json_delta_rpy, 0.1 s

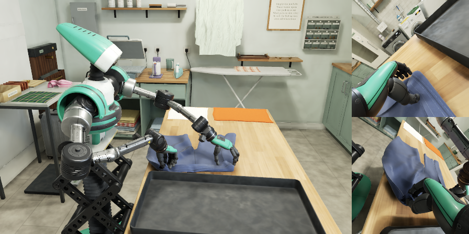R 358 -140 184, 1 0 -100, 35 94 0, 0, tips 18 45 122, 22 61 126, 4 59 125, -12 53 122, -27 56 109. L 641 -68 177, 14 -1 -99, -99 9 -14, 60, tips 15 -10 125, 21 -84 126, 4 -84 125, -12 -85 121, -27 -87 109. Base. Camera 514 -1288 879, -8 93 -37, 100 9 0

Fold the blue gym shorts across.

{"left": {"position": {"x": 0.2, "y": 0.1, "z": -0.6}, "grip": 0.63}}
